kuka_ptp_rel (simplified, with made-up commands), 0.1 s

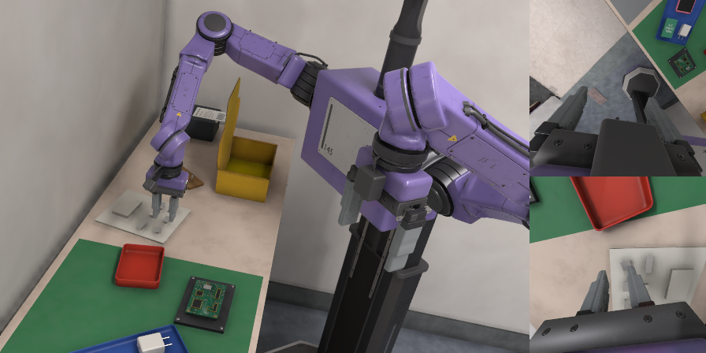R joints 115 49 40 112 78 66 -16, 454 -243 76, 0 0 -100, 78 -62 0, 31. L joints 155 65 56 91 49 156 137, 427 403 475, 0 0 -100, 0 -100 0, 94. Torso joints 804. Base. Camera 922 831 918, -49 -70 -51, -86 49 15

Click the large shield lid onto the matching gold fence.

R: PTP_REL {A1 1.54, A2 4.22, A3 -3.07, A4 0.28, A5 -1.73, A6 -0.30, A7 -3.07}
